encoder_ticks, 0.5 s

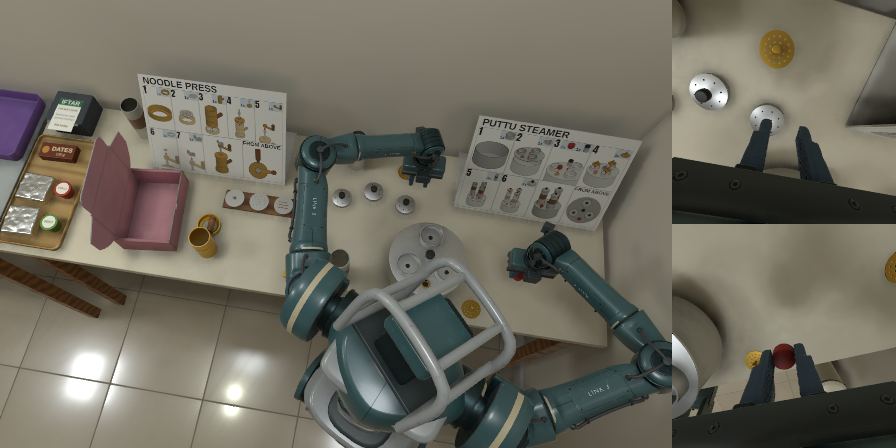R joints 107 39 -111 108 -80 77 -138, 432 -148 143, 0 0 -100, 40 -92 -1, 24. L joints 98 36 -110 82 -81 76 -111, 535 209 103, 0 -1 -100, 44 -90 1, 30. Torso joints 393. Base. Camera -135 27 1395, 31 22 -93, 57 -82 0
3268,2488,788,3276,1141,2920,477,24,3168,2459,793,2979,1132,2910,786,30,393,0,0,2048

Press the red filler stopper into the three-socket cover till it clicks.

3300,2352,833,3371,1174,2907,694,0,3114,2429,811,2748,1155,2917,591,30,393,0,0,2048
